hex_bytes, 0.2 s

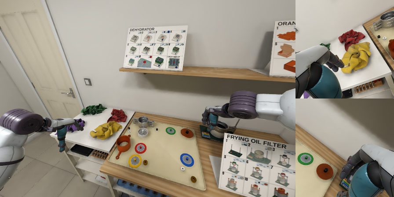R 355 410 439, 1 100 4, 16 -4 99, 29, tips 22 32 153, 34 82 155, 9 82 154. L -443 472 404, 0 100 0, -7 0 -100, 119, tips 21 14 152, 30 -130 154, 6 -130 154. Base. Camera 683, 0 47 88, 100 0 0

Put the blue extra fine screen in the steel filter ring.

9426BF98E8107F8835D8E80E86F7E97F17B67F18007B37E2800800800800800800000800800800800800800800800800800800800
